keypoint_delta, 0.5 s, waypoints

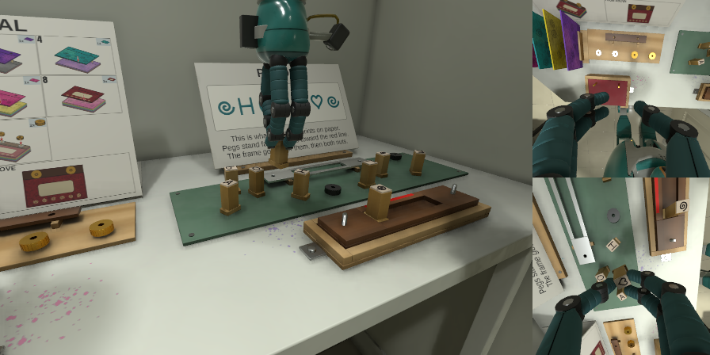R 14 79 341, -2 100 2, 28 2 -96, 11, tips 0 -15 145, 12 15 147, -12 11 145. L -265 -67 153, 0 100 0, 91 0 42, 34, tips 0 26 145, 12 -25 146, -12 -25 146. Base. Camera 990, 0 38 93, 100 0 0

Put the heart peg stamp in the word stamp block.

R560487488479500468500500517t500504499i500496499m500500500 L500501501504499501496499497t500499500i500500500m500500500
